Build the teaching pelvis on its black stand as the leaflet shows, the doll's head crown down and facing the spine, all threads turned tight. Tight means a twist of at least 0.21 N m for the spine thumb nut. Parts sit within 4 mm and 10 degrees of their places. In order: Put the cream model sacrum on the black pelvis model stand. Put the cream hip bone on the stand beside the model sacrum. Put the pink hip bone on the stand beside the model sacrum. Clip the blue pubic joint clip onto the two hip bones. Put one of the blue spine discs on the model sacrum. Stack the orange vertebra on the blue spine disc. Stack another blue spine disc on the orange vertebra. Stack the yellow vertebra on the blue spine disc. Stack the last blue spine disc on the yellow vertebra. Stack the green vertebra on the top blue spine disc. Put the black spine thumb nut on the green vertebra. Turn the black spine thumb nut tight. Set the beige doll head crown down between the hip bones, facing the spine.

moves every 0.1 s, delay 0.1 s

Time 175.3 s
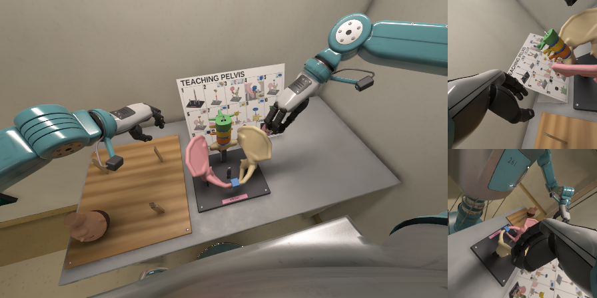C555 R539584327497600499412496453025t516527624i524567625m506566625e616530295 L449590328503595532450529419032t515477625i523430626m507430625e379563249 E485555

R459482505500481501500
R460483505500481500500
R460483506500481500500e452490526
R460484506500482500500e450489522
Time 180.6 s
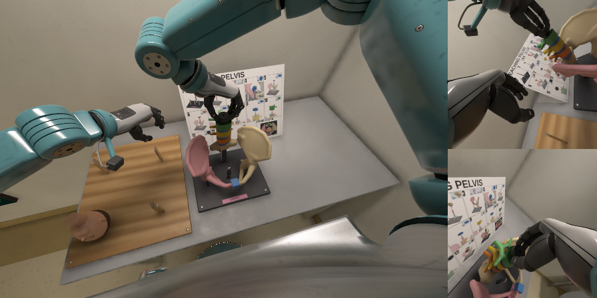C555 R501580333505600503599495516025t515527624i524566625m506566625e538505311 L449590329503595533450529419032t515477625i523430626m507430625e379563249 E485555

R501501500
hold
hold
R501500500499500503500t502508498i499496499m500497499
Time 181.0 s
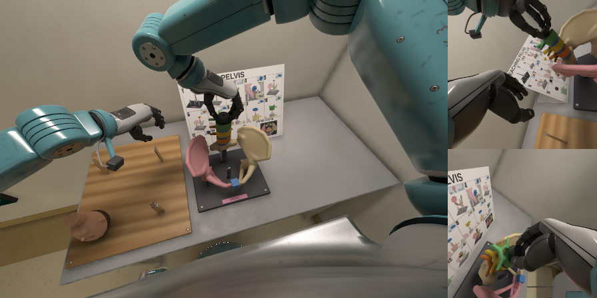C555 R501580333505600502600495503025t515527624i524566625m506566625e536508311 L449590329503595532450529419032t515477625i523430626m507430625e379563249 E485555

R501498500498499505500t500501500i500499500m500499500
R501498500498500504500t500499500i500501500m500501500
Rt500499500i500502500m500502500
Rt500499500i500502500m500503500
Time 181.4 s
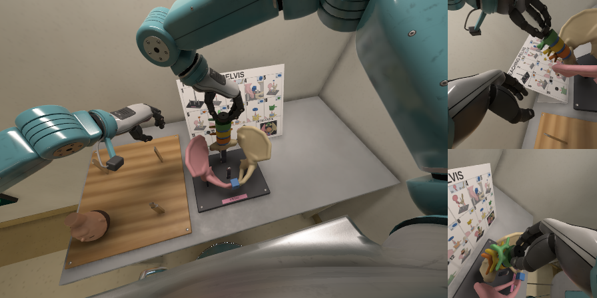C555 R501579333500600500600500503028t515525625i524567625m506567626e539507312 L449590329503595532450529419032t515477625i523430626m507430625e379563249 E485555

Rt500498500i500503500m500503500
Rt500496500i500504500m500504500
Rt500497500i500503500
hold
